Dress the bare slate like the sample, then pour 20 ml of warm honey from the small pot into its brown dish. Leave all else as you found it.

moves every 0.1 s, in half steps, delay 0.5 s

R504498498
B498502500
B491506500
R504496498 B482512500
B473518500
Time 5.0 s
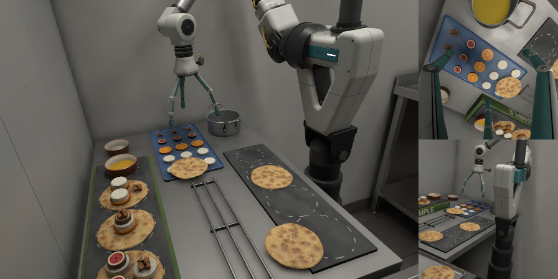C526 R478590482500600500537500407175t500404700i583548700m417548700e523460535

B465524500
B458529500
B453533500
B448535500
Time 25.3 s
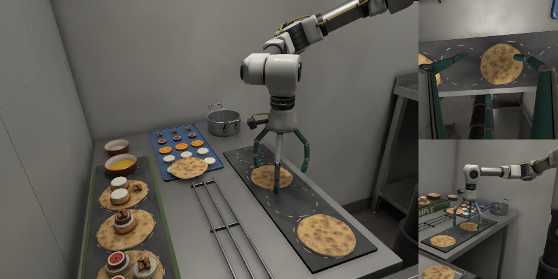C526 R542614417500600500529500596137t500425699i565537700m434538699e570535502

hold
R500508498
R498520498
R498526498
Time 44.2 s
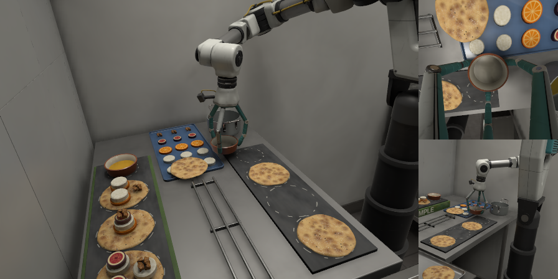C526 R509611461492600500533503594086t500451699i543524700m457524699e549520540

R514518497
R506510497
hold
hold
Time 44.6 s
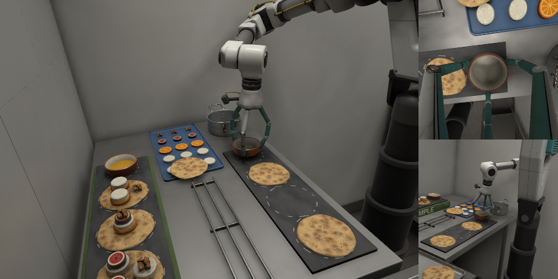C526 R524613459492600500532503595086t500451699i543524700m457524699e552520542

hold
Ri495496499m506498499
hold
Rt500502500i498498500m503499500
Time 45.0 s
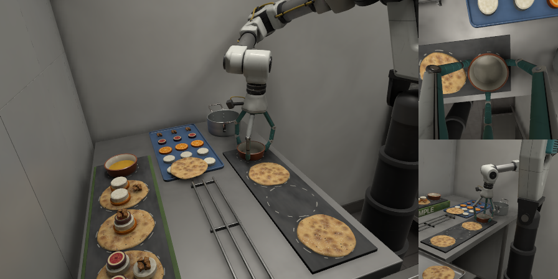C526 R528617459492600500532502595086t500451699i542525700m457524700e553522542

Rt500501500i500501500m500499500
R502492498t500499500i500501500m499500500
R504490498t500498500i501501500m498500500
R504476498t500497500i502501500m498501500
R504456500t500497500i502501500m497501500
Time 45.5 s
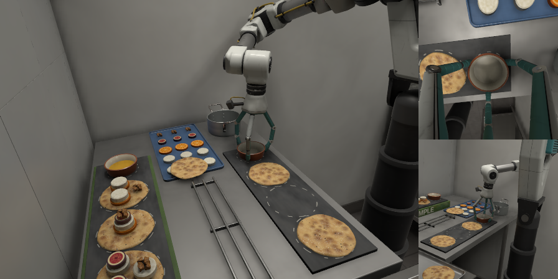C526 R528617459493600500532502595086t500451699i543524700m457525699e553522542

R483444494t500492500i507504500m493504500
R448446483t500487500i513507500m489507500
R411462470500502498500t500484500i515508500m486509500
R382480459500502496500t500485500i513507500m487508500e453516450
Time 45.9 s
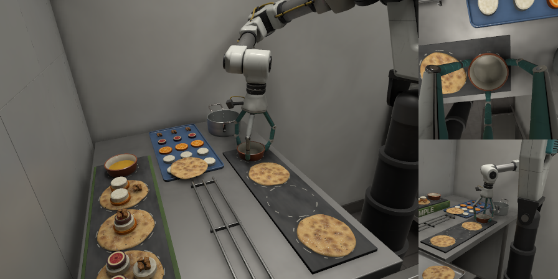C526 R528617459493600500532502595090t500449699i544526700m455525699e553522542

R367492454499502494500
R363498453499502494500
R363502455499502494500
R363502455499504494500
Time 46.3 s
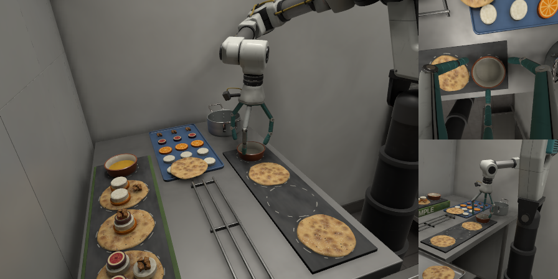C526 R524609457492600500532503595113t500437699i555532700m446531700e552520542

R371506458
R386508461500502496500
R411516468
R440522480
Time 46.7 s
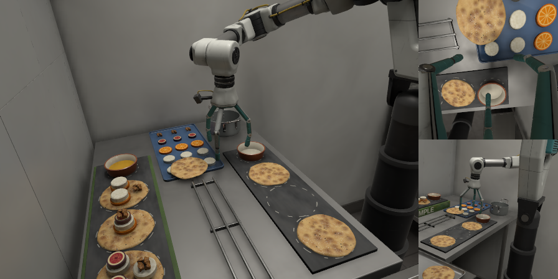C526 R503608450496600500533502594136t500426699i564537700m436537700e543524532

R465522487
hold
R496506496
hold
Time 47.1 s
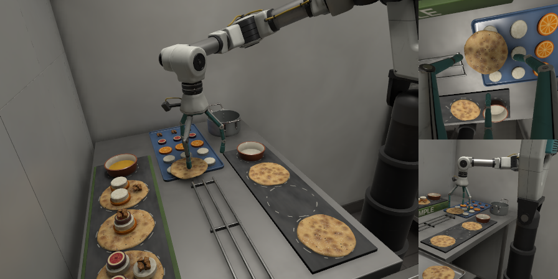C526 R483609443500600500535500594136t500426699i564537700m436537700e535527518

hold
hold
R502510498
R500520498
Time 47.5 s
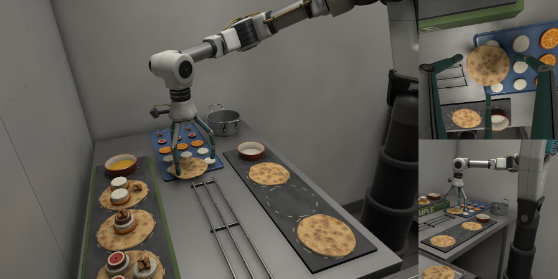C526 R476613441501600500535500594136t500426699i564537700m436537700e532529511

R500526498502502500500
R500522498
R502514498
hold
hold
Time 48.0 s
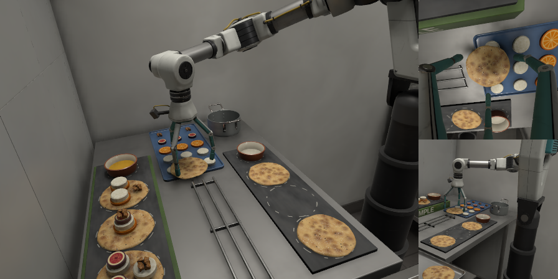C526 R476613441500600499535501594136t500426699i564537700m436537700e532529511

hold
hold
Rt500506500i496498500m505498500
Rt500511500i492495500m509495500
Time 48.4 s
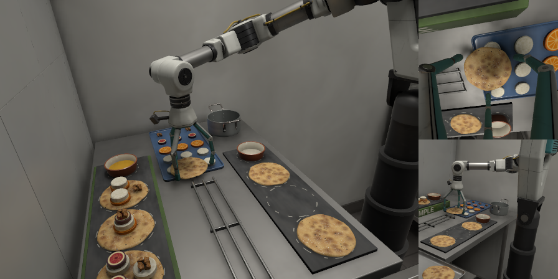C526 R475617441500600500535500594136t500426699i564537700m436537700e532531509

Rt500512500i491495500m510494500
Rt500505500i492495500m504497500
Rt500501500i500500499m501499500
Rt500505500i496497500m506496500
R508488497
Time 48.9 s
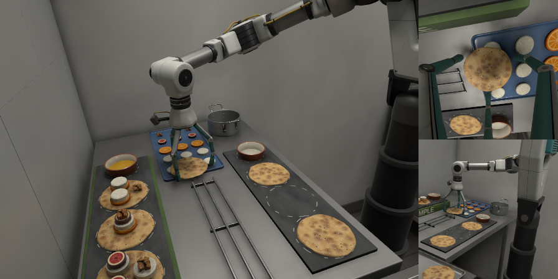C526 R476618441500600500535500594130t500429699i562536700m438536700e532531509

R515472492i494497500m507496500
R536462478500498500500i494497501
R564464460500496500500
R593476443500494500500
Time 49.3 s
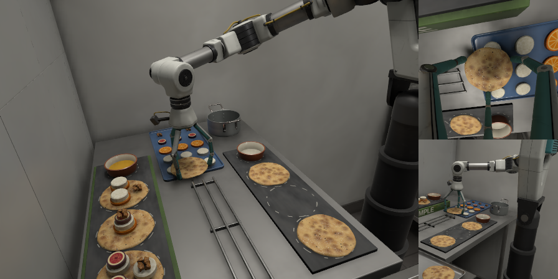C526 R476618441500600500535500594119t500435699i557533699m443533699e532531509

R610488433500492500500
R620496428500492500500
R621500426500492500500
R621502426500490500500
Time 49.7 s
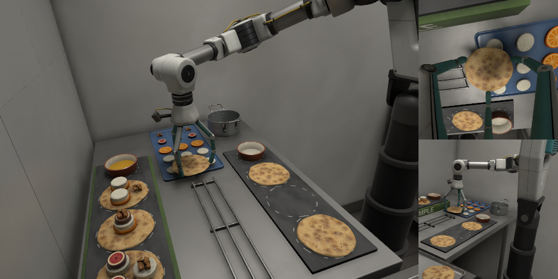C526 R478614439500600500535500594117t500436699i557533699m444533699e532530510

R623502424500490498500
R621502426500490498500
R621502424500490498500
R621504426500490500500
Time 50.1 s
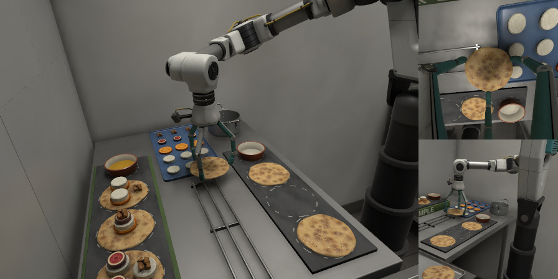C526 R495613429500600500531500595117t500436699i557533700m444533699e532531510

R621504426500490500500
R620502428500492500500
R614504431500492498500
R601508438
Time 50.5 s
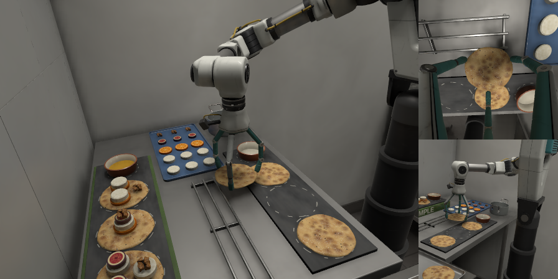C526 R514613417500600500526500597117t500436699i557533700m444533699e532535505

R585514448500496500500
R563520462
R538526478500498500500
R519524490
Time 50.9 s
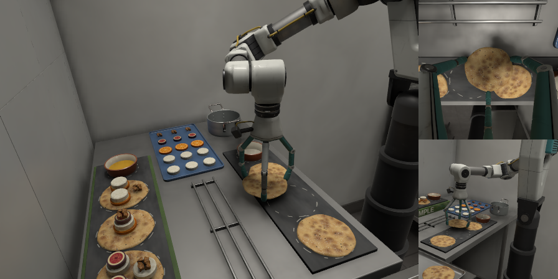C526 R531614407500600500521500598117t500436699i557533700m444533699e531541496

hold
hold
hold
hold
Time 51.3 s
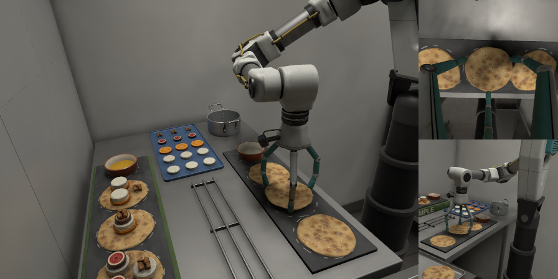C526 R546617398500600500519500598117t500436699i557533700m444533699e532546486

hold
Ri495496500m506497500
R502500500
hold
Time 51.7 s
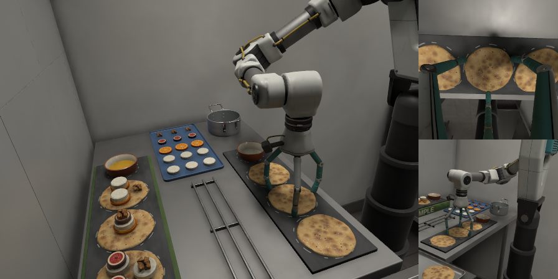C526 R548620398500600500518500598117t500436699i557533700m444533699e533548485

hold
Rt500502500i497499500m503499500
R502498498t500501500i500501500m500500501
R502494498t500499500i501501500m499500500
R502488498t500498500i502501500m499501500
R502480500t500497500i502501500m498501500
R502474500t500497500i503501500m498501500
R502478500t500491500i507504500m493503500
Rm493503500
Ri503502500
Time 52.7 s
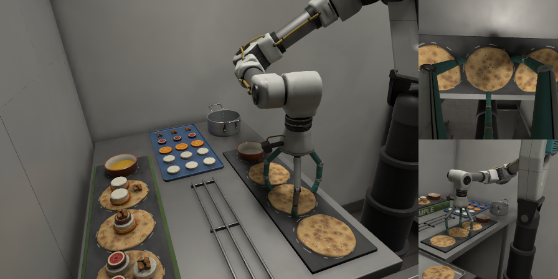C526 R547620398500600500518500598119t500435699i558534699m443534699e533548485

hold
hold
R487488515500502500500t500504500i497499500m503499500
R469480533500504500500t500509500i493496500m507496500
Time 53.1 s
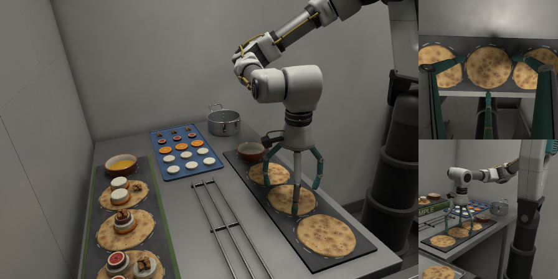C526 R547616398500600500518500598132t500428699i564536700m438536699e532547485

R443478560500508502500t500513500i489494500m511494500
R425484579500510502500t500513500i489494500m511494500
R414492593500514500500t500513500i489494500m511494500
R409496599500516500500t500513500i489494500m511494500
R405498602500518500500t500513500i490494500m510494500
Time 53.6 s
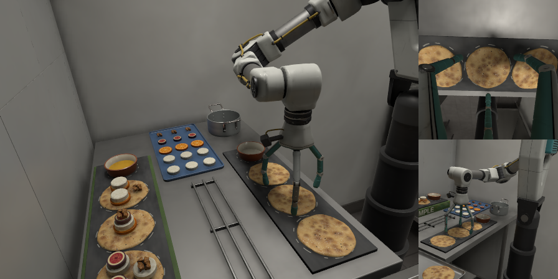C526 R546615399500600500519500598133t500428699i564537699m436537699e532546485

R405498602500520500500t500512500i490494500m510494500
R405500602500520500500t500512500i490494500m510494500
R405500602500520500500t500505500i490494500m510494500
R405500602500522502500t500504500i496497500m504497500
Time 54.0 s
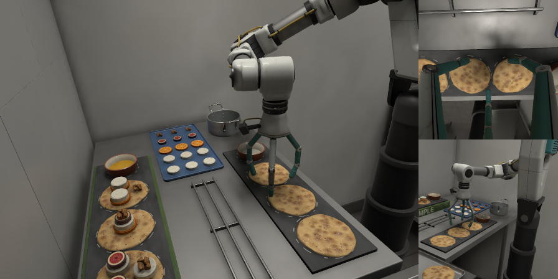C526 R536613409500600500523500597104t500443699i551530699m449530699e532541498

R405498602500522502500t500501500
R405498602500522502500t500506499i495497499m504497499
R405498602502522502500t500501500i498499500m502499500
R403498602502522502500t500503500i495498500m505497500
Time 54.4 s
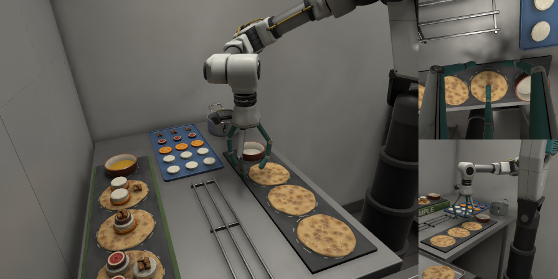C526 R520613425500600500533500594073t500459699i538522699m462522699e535535513

R405498602500520500500t500498501i501501501m499501501
R405498602500520500500
R405498602500520502500i502501500
R407500601500518502500t500499500
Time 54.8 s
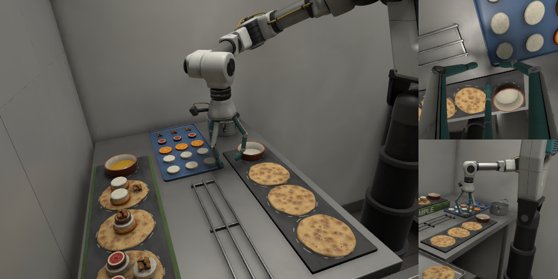C526 R503614444500600500546500589059t500465699i531518699m468518699e539530523

R411500597500516502500
R420500588500514502500
R433502575500510502500
R449506557502508502500
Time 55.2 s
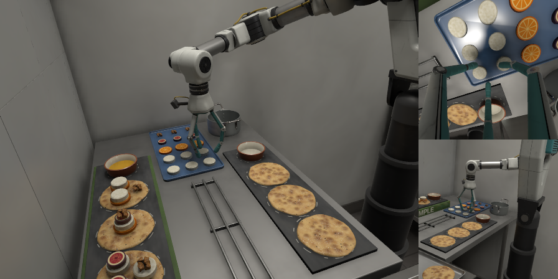C526 R487614460501600500556500583059t500464700i531518700m468518700e541526528

R462510542
hold
R491502511
hold
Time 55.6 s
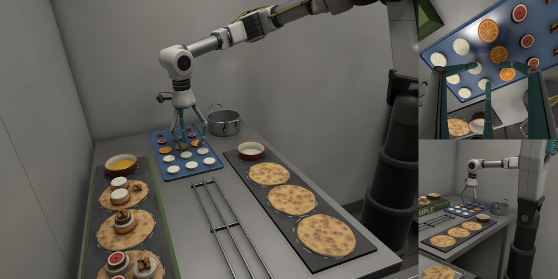C526 R472615475500600499563500578060t500463700i532518699m468518700e542525529

hold
hold
hold
hold
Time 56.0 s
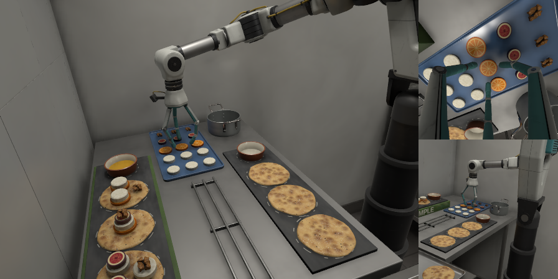C526 R466616482500600500565500576061t500463700i532518699m468518700e541525528

hold
R504496498
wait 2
R504508498
R504520496
R506526495
R504524496
R504516498
hold
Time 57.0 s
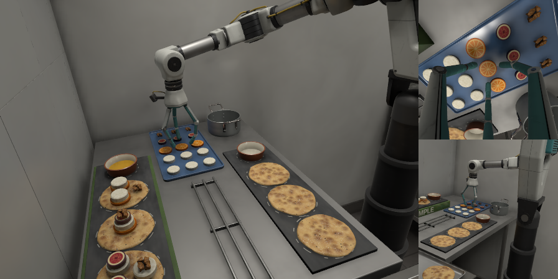C526 R466616482500600500565500576061t500463700i532518699m468518700e541525528

hold
hold
Rt500506500i495497500m505497500
Rt500511500i490494500m510494500
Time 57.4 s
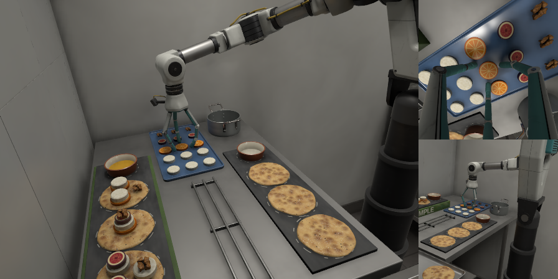C526 R466620482500600500565500576061t500463700i532518699m468518700e540526527

Rt500504499i495497499m506497499
Rt500504499i495497499m507496499
R504488498t500505499i494496499m507496499
R507466493
R522452478i494497499
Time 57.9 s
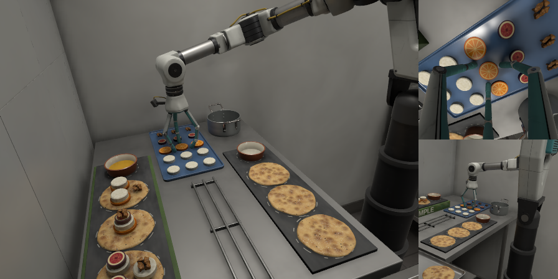C526 R466621482500600500565500576059t500465700i531518699m469518699e540527527

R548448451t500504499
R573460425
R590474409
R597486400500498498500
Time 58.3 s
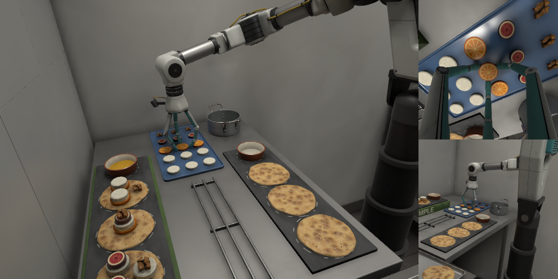C526 R466621482500600500565500576047t500471699i526515699m474515699e540527527

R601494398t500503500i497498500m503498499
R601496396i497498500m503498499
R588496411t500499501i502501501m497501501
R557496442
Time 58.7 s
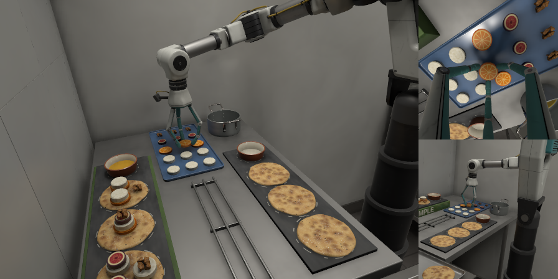C526 R471614476499600500565500576045t500472699i525515700m475515700e541524529

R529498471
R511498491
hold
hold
